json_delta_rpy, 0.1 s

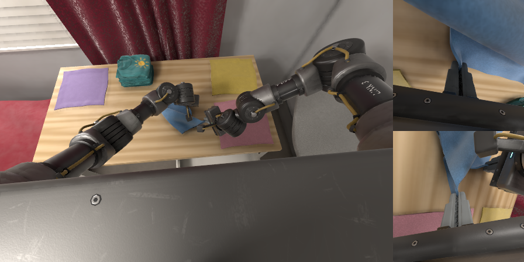R 459 -87 938, 52 28 -81, 71 39 59, 3. L 589 -7 878, 40 -5 -92, 17 99 2, 3. Base. Camera 110 -6 1616, 40 -4 -91, -9 -100 0

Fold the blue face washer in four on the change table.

{"right": {"position": {"x": 1.1, "y": -0.4, "z": 5.1}, "rotation": {"roll": 0.0, "pitch": -0.5, "yaw": 0.6}, "grip": 0.04}, "left": {"position": {"x": -0.2, "y": 3.0, "z": 7.7}, "rotation": {"roll": -1.8, "pitch": -0.4, "yaw": 2.1}}}
